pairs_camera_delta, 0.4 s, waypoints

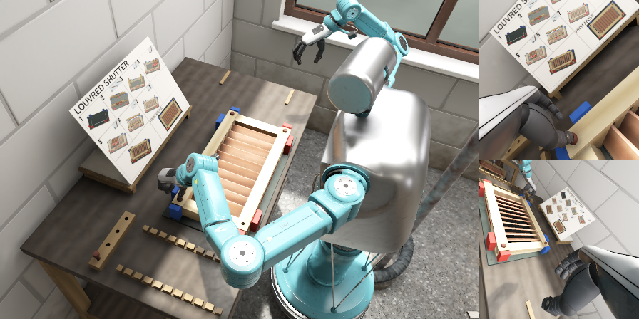R 251 -367 1394, -7 64 76, -99 6 -15, 48, tips 15 15 124, 21 78 125, 4 78 125. L -203 102 1164, -6 65 76, 93 32 -19, 14, tips 16 -26 125, 15 -68 125, 6 -43 74. Base. Camera 1040, 7 -65 -76

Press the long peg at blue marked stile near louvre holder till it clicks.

R: position x=-1 y=+0 z=+0 rotation rx=+0.0 ry=+0.1 rz=+0.0 thumb thumb_x=+0 thumb_y=-1 thumb_z=+0 index index_x=+0 index_y=+0 index_z=+0 middle middle_x=+0 middle_y=+0 middle_z=+0 | L: position x=-35 y=+14 z=-41 rotation rx=+0.4 ry=-3.1 rz=-3.5 grip=-1 thumb thumb_x=-1 thumb_y=-1 thumb_z=+0 index index_x=+0 index_y=+1 index_z=+0 middle middle_x=+0 middle_y=+0 middle_z=+0 | base forward=+0 left=+0 turn_left=+0.0
